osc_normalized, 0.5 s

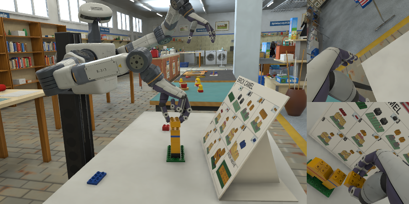R 579 -517 154, 0 -1 -100, 96 28 0, 25, tips 15 28 124, 23 68 125, 6 68 125, -10 41 57, -21 40 52. L 629 -11 408, 0 0 -100, -100 0 0, 96, tips 15 12 123, 21 -106 124, 4 -106 125, -13 -107 122, -28 -104 102. Base. Camera 715 -1287 383, -25 94 -22, 97 25 -4

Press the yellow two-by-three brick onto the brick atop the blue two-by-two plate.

[-0.006, 0.136, -0.049, 0.001, 0.000, -0.181, 0.78, 0.000, 0.000, 0.000, 0.000, 0.000, 0.000, 0.000, 0.000, 0.000, 0.001, 0.004, -0.006, -0.002, 0.005, -0.006, 0.000, 0.000, 0.000, 0.000, 0.000, 0.000, -1.00, 0.000, 0.000, 0.000, 0.000, 0.000, 0.000, 0.000, 0.000, 0.000, 0.000, 0.000, 0.000, 0.000, 0.000, 0.000, 0.000, 0.000, 0.000]
